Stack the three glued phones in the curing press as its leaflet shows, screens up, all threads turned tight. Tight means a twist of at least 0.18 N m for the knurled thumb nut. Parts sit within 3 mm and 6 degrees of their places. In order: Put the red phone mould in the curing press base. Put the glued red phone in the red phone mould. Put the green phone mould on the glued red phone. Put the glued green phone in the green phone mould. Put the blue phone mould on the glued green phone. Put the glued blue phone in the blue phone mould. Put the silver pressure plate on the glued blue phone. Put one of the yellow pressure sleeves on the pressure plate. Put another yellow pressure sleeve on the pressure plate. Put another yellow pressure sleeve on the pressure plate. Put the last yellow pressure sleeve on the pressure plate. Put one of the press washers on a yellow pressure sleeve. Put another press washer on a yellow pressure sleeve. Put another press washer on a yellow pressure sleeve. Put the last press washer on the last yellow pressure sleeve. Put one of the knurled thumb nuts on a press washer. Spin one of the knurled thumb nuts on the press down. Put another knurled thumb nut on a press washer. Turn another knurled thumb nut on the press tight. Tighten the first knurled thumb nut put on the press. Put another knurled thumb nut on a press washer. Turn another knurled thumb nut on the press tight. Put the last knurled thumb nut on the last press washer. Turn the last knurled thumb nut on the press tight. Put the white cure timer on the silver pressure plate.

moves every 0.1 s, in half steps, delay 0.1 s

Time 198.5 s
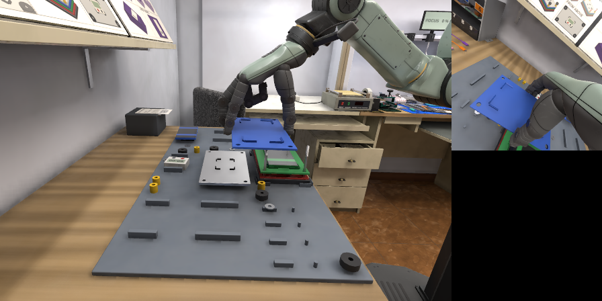C521 R521537379499600500400499501103t519496649i531619651m508618650r486552567e626515401

R552516585
R546518576
R539518564t499522502
R531516551
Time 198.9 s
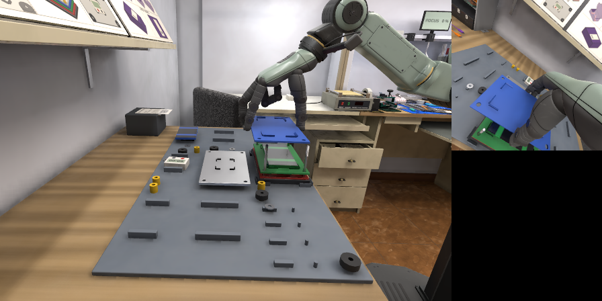C521 R532540397499600499400499501103t519496649i531619651m508618650r486552567e639518407

R524514536
R515510525
R507506512
hold
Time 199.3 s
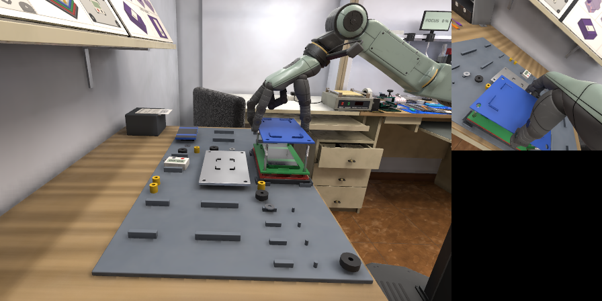C521 R536543404500600500400500501103t518496649i531618651m508618650r486552567e646519408

hold
R500506500497502500500
R500512500494502500500
R501516501494502500500
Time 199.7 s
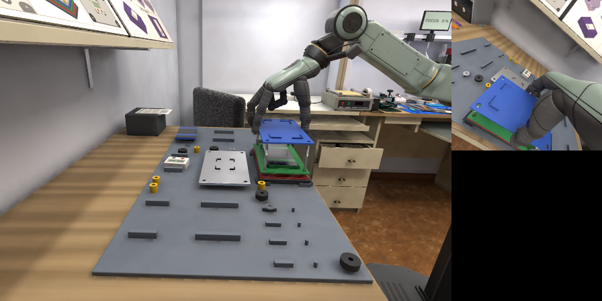C521 R536544404500600498400500502103t518496649i531618651m508618650r486552567e647519408

R501516501
R500510500
hold
hold
